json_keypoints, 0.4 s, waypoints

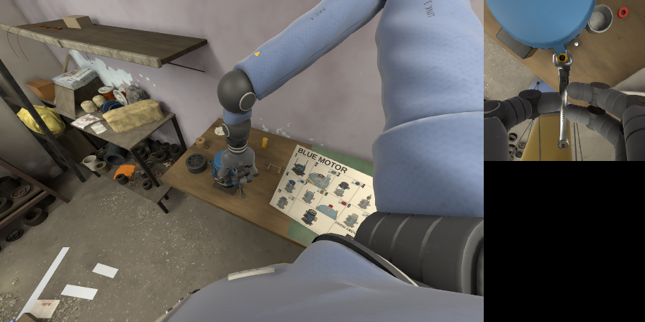R 479 -142 174, 1 0 -100, -11 -99 0, 3, tips 0 -14 159, 15 12 161, -15 12 161. Base. Head -20 49. Camera 130 -33 711, 61 -22 -76, -34 -94 0
{"arm": {"points": [477.1, -141.9, 293.8, 480.1, -130.4, 173.8, 477.4, -153.7, 173.8], "thumb": [0.0, -14.1, 159.2], "index": [15.2, 11.6, 160.8], "middle": [-15.2, 12.1, 160.7]}, "base": [0.0, 0.0, 0.000], "head": [-0.345, 0.855]}

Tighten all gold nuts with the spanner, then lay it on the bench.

{"arm": {"points": [477.6, -137.6, 293.5, 480.2, -126.7, 173.6, 476.7, -146.4, 173.5], "thumb": [0.0, -11.8, 157.5], "index": [15.2, 7.7, 158.5], "middle": [-15.2, 8.6, 159.3]}, "head": [-0.343, 0.853]}
